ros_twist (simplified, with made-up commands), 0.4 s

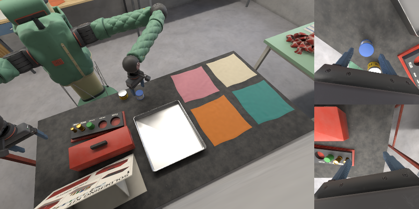R 730 -268 184, 0 0 -100, 0 -100 0, 93. L 681 301 84, 0 -1 -100, 34 -94 0, 75. Base. Camera 1252 117 805, -48 25 -84, 57 82 -8

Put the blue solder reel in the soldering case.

right_twist: {linear: {x: 0.000, y: -0.001, z: 0.000}, angular: {x: 0.00, y: 0.00, z: 0.00}}
right_gripper: {position: 0.093}
left_twist: {linear: {x: 0.001, y: -0.002, z: -0.003}, angular: {x: 0.00, y: 0.00, z: 0.00}}
left_gripper: {position: 0.075}
cmd_vel: {linear: {x: 0.000, y: 0.000}, angular: {z: 0.000}}
